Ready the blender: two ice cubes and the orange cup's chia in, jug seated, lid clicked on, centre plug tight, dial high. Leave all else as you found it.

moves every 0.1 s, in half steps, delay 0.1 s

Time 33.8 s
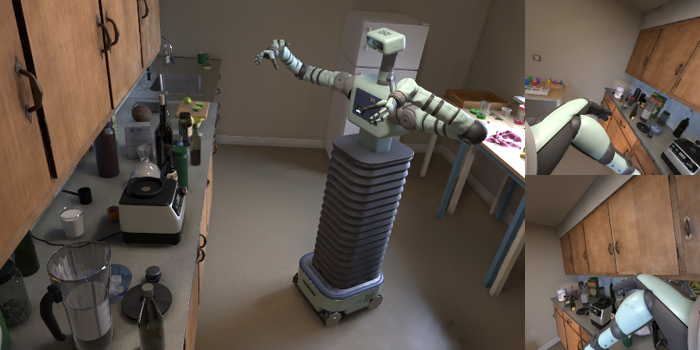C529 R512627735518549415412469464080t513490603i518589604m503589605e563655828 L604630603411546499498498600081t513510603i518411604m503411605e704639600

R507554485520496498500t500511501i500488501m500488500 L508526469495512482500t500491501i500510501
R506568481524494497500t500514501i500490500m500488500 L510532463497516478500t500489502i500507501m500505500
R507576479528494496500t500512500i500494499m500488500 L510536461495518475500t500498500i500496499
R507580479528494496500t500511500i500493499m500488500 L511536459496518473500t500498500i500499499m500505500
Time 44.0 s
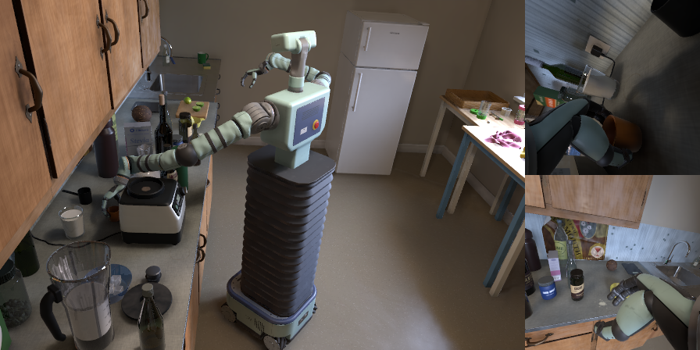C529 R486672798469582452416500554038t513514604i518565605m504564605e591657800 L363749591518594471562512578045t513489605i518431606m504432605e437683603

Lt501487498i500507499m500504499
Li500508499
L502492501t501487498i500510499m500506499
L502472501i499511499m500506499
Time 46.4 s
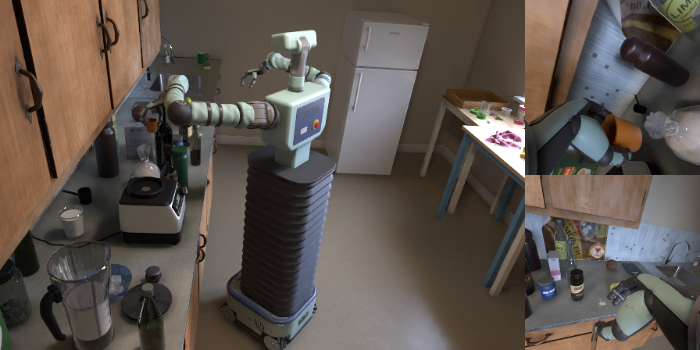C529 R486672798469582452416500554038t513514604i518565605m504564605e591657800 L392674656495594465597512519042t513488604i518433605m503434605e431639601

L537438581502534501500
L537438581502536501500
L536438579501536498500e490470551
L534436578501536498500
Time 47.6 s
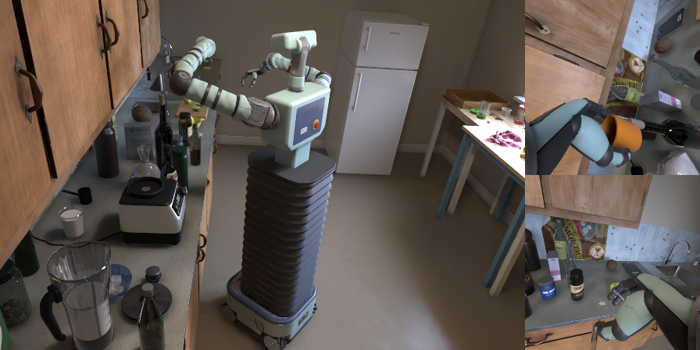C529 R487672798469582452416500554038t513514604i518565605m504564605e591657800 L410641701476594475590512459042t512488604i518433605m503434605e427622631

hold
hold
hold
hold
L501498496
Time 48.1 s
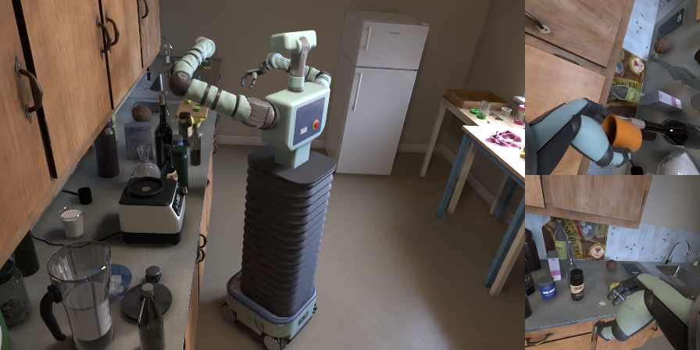C529 R486672798469582452416500554038t513514604i518565605m504564605e591657800 L410641700476594475590512459042t512488604i518433605m503434605e427622631

hold
hold
hold
L501496496 B498504502
B493512507
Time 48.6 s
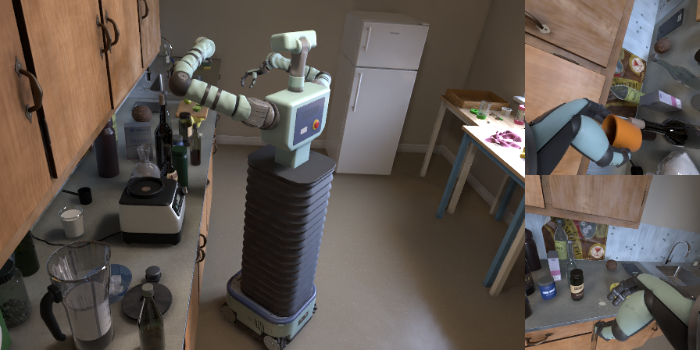C529 R486672798469582452416500554038t513514604i518565605m504564605e590657800 L410641700476594475590512459042t512488604i518433605m503434605e427622630

B488521512
B484528516
B480535520
B476542524
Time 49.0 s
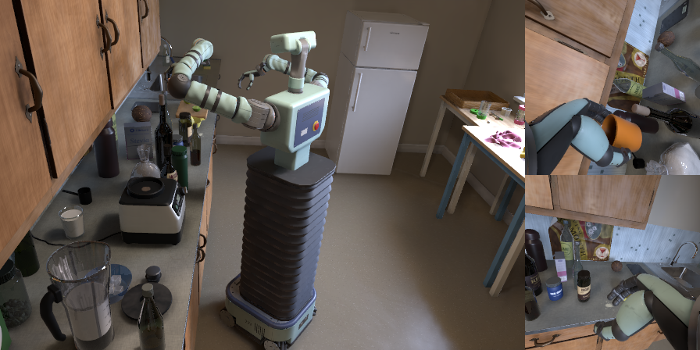C529 R481672788470582451414500551038t513514604i518565605m504564605e585657793 L408641688477594473592512462042t512488604i518433605m503434605e428622616

B472548527
B469552530
Lt502486498i499509499m501504500 B468555532
L505496497 B467557533
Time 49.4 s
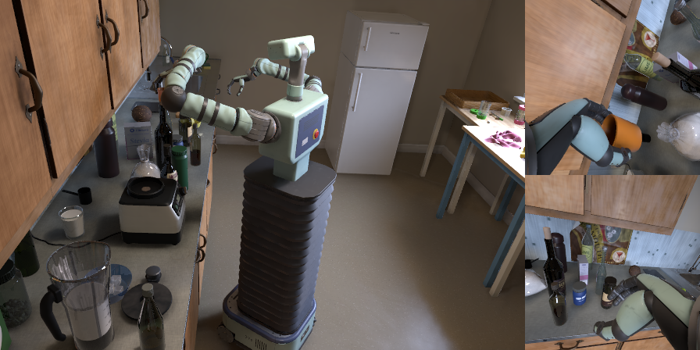C529 R468672753475582448410500543038t513514604i518565605m504564605e570657766 L404641646480594472595512471042t512488604i518433605m503434605e431622574

B466558534
B465557533
B466556532
B468553531
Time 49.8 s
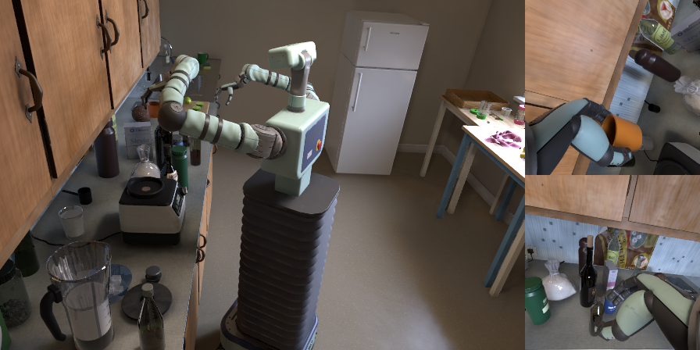C529 R457672715481582446406500533038t513514604i518565605m504564605e557657739 L405641602483594470597512481042t513488604i518433605m504434605e440622534

B471549529
B474544526
B478539522
B482532518
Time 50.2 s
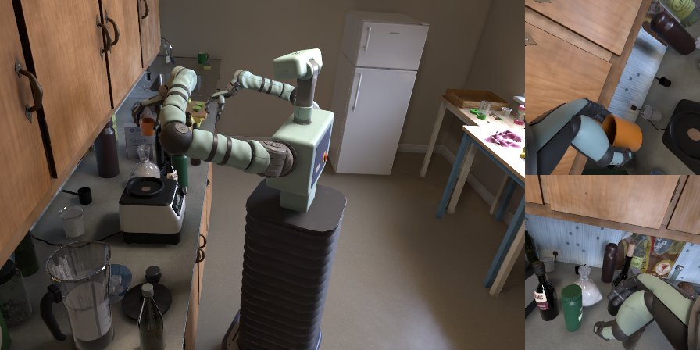C529 R452672683485582445403500525038t513514604i518565605m504564605e549658717 L410641566486594469599512489042t513488604i518433605m504434605e448622504

B486525514
B490517510
B495509505
B499505503
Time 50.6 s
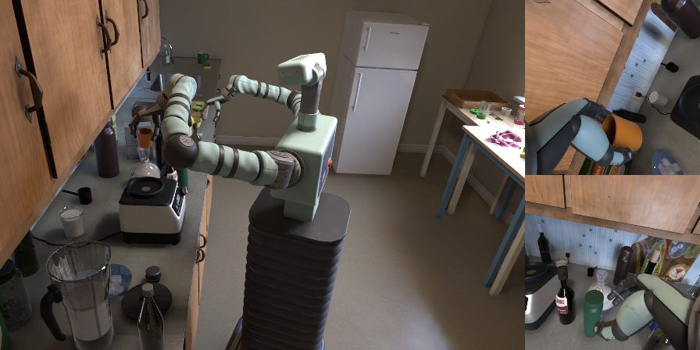C529 R450672669488582445402500522038t513514604i518565605m504564605e547658708 L412641550487594469599512493042t513488604i518433605m504434605e452622493

B499509505
B497518509
B496528513
B495538518
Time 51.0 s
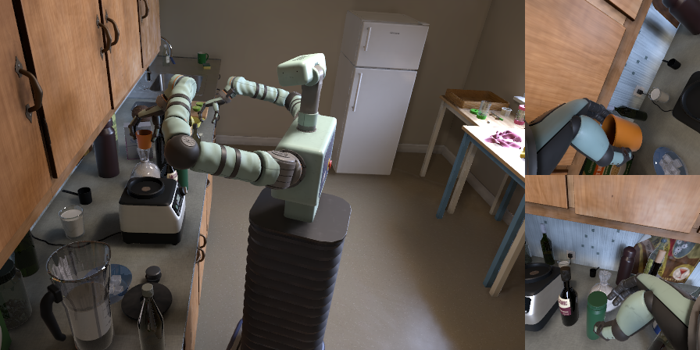C529 R447673665489581443402500519038t513514604i518565605m504564605e542657700 L412641546487593467599512495042t513488604i518433605m504434605e454622481

B493546522
B491552526
B490557528
L504496508500500500500 B490562530
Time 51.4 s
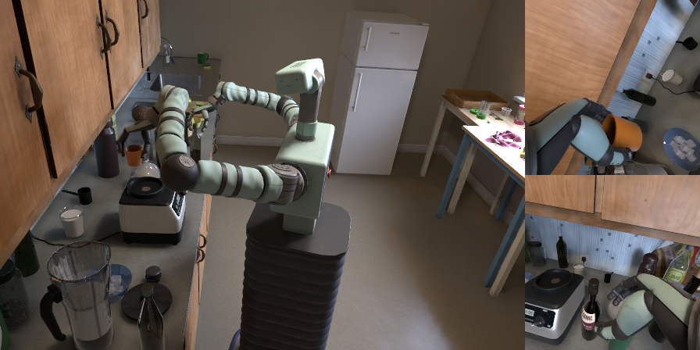C529 R438672632493582444401500512038t513514604i518565605m504564605e529657677 L412641510490594467599512503042t513488604i518433605m504434605e459622451

B489564531
B489565532
B489566533
B489565532
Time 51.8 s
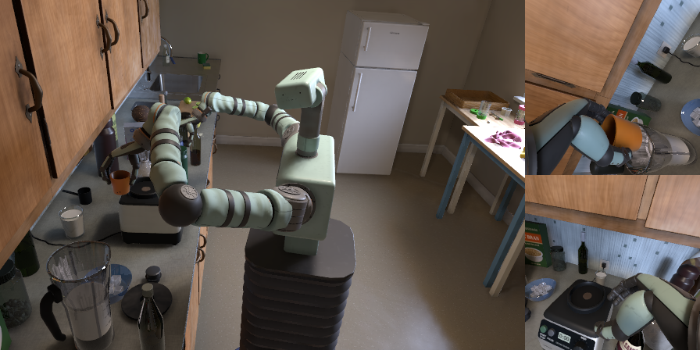C529 R429672594498582443400500503038t513514604i518565605m504564605e516657646 L415641471493594466599511512042t513488604i518433605m504434605e468622415

B490561530
B491557528
B491552525
B492545522
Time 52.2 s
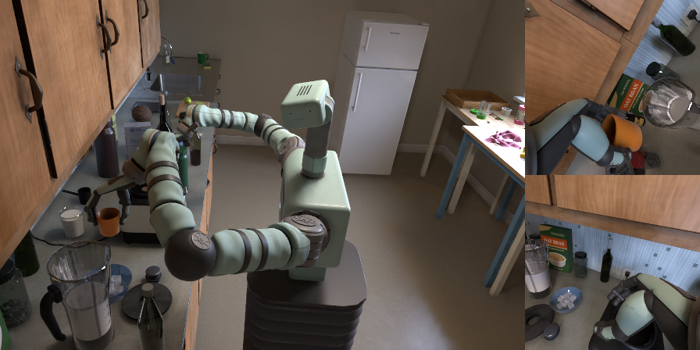C529 R425672555504582443400500493038t513514604i518565605m504564605e507657617 L422641430496594466597511521042t513488604i518433605m504434605e479622383

B494536518
B496528514
B497519509
B499510505
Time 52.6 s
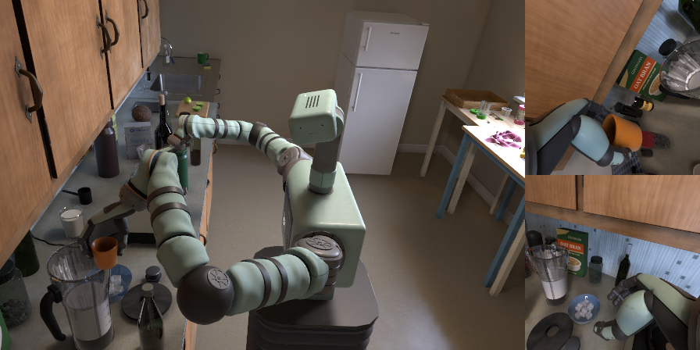C529 R424672534507582444401500488038t513514604i518565605m504564605e503657603 L428641410498594466596512526042t513488604i518433605m504434605e485622368

hold
hold
Lt500486498
hold
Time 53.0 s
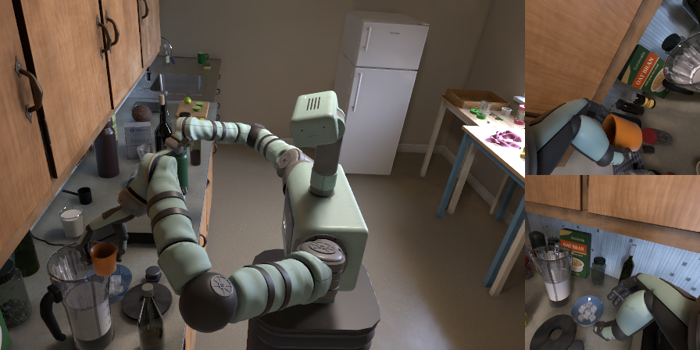C529 R424672533507582443401500488038t513514604i518565605m504564605e503657602 L428641408498594466596511527042t513488604i518433605m504434605e486622367

L506496494
hold
hold
hold
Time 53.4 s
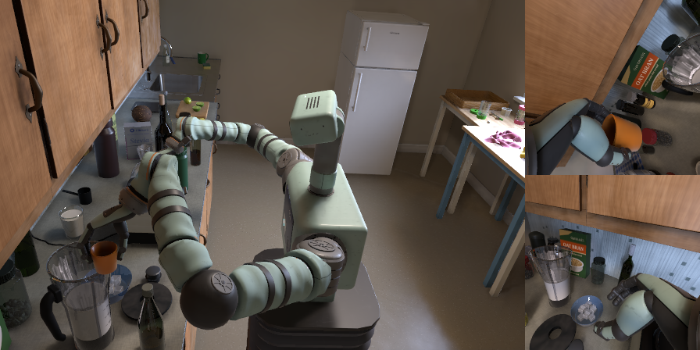C529 R424672533507582443401500488038t513514604i518565605m504564605e503657602 L428641408498594466596512527042t513488604i518433605m504434605e486622366

hold
R500500500
R492516485502496501500
R483536467506492502500
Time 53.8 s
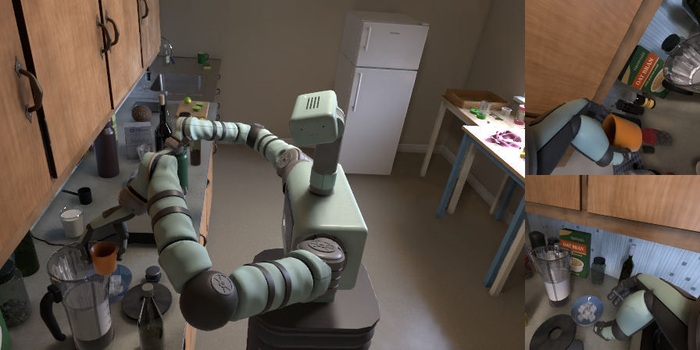C529 R423673533507582443401500487038t513514604i518565605m504564605e501659601 L428641409498594466596511527042t513488604i518433605m504434605e486622366

R473556452508490502500
R466570443507488504500
R462576440509486505500
R461578437510484503500
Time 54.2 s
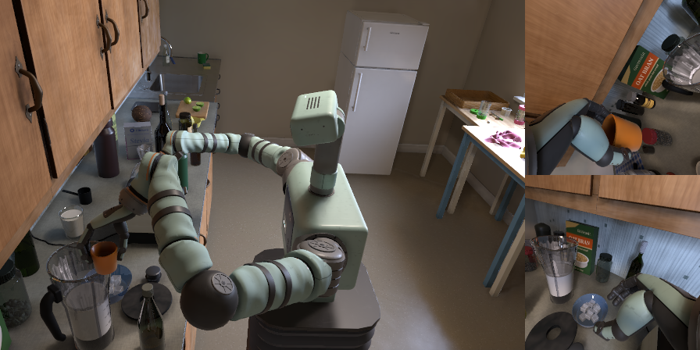C529 R416687522511585449402499478038t513514604i518565605m504564605e491669592 L428641409498594466596511527042t513488604i518433605m504434605e486622366

R463578438510484503500
R463578438509486505500
R463578438509486505500
R463578438509486505500
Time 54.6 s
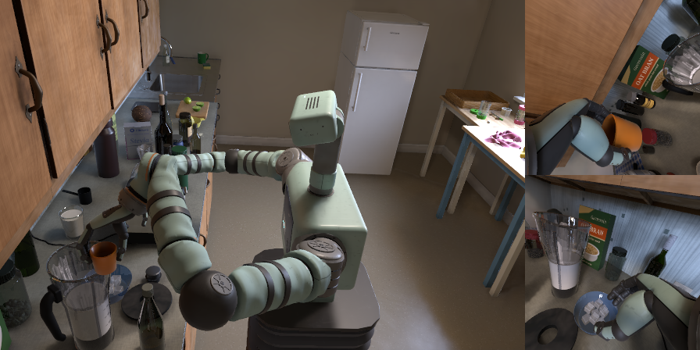C529 R407705509515589456406499467038t513514604i518565605m504564605e480679578 L428641409498594466596512527042t513488604i518433605m504434605e486622366

R462578440511486506500
R461578439511486506500
R462576440509486505500
R464574442509488505500
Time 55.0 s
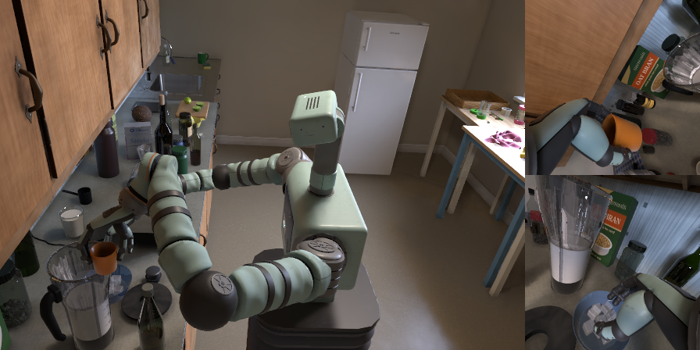C529 R400721497517592464410500457038t513514604i518565605m504564605e474684564 L428641409498594466596512527042t513488604i518433605m504434605e486622366

R471560453507490504500
R479544466505492504500
R491522482
hold
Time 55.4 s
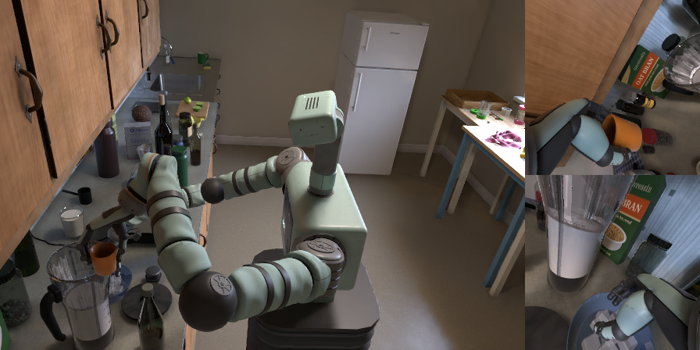C529 R392736486518594470414501449038t513514604i518565605m504564605e469686545 L428641408498594466596511527042t513488604i518433605m504434605e486622366

hold
hold
hold
hold
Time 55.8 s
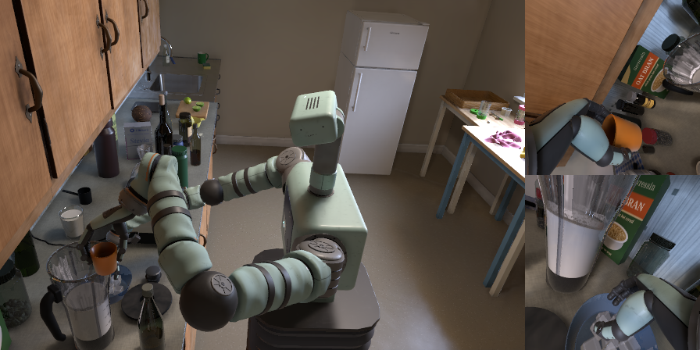C529 R392736486518594470414500449038t513514604i518565605m504564605e469686545 L428641408498594466596512527042t513488604i518433605m504434605e486622366

R501512503500498500500 Lt501486498i500509499m500505498
R503528503500496500500
R503532503499496502500
R503532505499496502500
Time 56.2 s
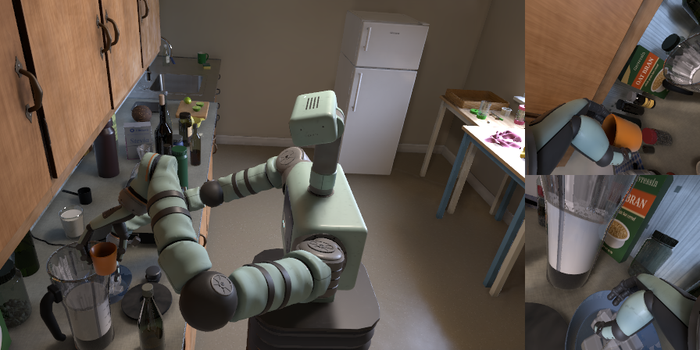C529 R392740487518594471415500447038t513514604i518565605m504564605e469688542 L428641408498594466596511527042t513488604i518433605m504434605e486622366

R503526503
R504518501
R504508501
hold
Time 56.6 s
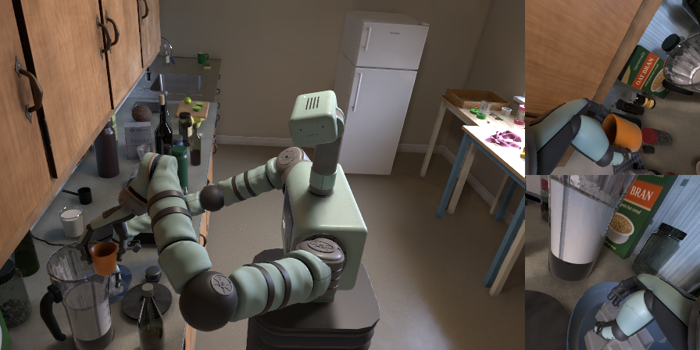C529 R392746487518594471416500446038t513514604i518565605m504564605e469689539 L428641408498594466596511527042t513488604i518433605m504434605e486622366

hold
R504496501
hold
hold
R503496503
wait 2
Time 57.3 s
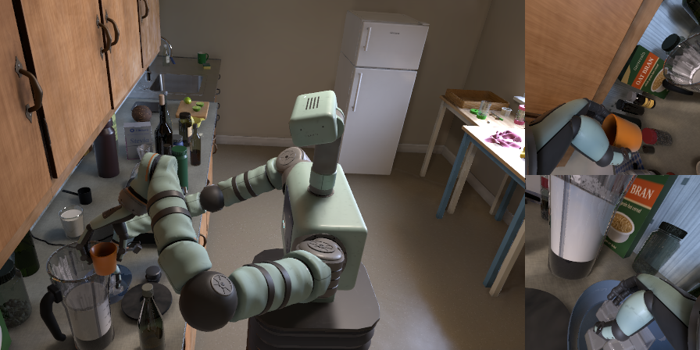C529 R392747487518594471416500446038t513514604i518565605m504564605e469689539 L428641408498594466596511527042t513488604i518433605m504434605e486622366

hold
Rt500506500i500494500m500495500
Rt500511500i500489500m500489500
Rt500503500i500499500m500500501
Rt500506499i500497499m500499500
Rt500502500i500495500m500496500
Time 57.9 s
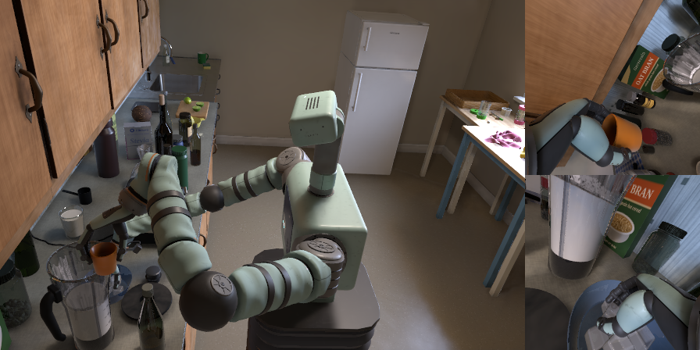C529 R392747487518594471416500446026t513521604i518559605m503559606e469689540 L428641408498594466596511527042t513488604i518433605m504434605e486622366

Rt500503500i500496500
Rt500498500i500496500m500500499
Rt500503499i500500499m500500499
Rt500508498i500498499m500498499
